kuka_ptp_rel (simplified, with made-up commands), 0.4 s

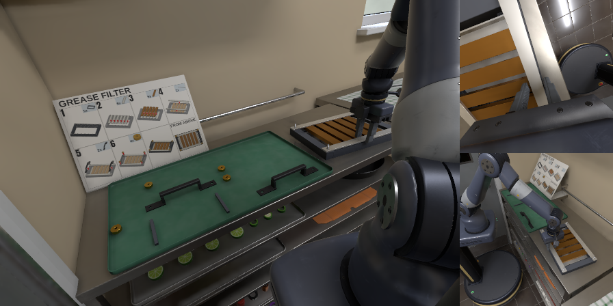R joints 32 49 74 0 56 49, 502 -275 41, 0 0 -100, -99 -16 0, 33. Torso joints 532. Base. Camera -65 244 417, 85 -9 -52, -17 -98 -10

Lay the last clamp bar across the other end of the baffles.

PTP_REL {A1 -0.47, A2 -2.09, A3 1.01, A4 0.03, A5 1.06, A6 0.20}
GRIP(29.2)
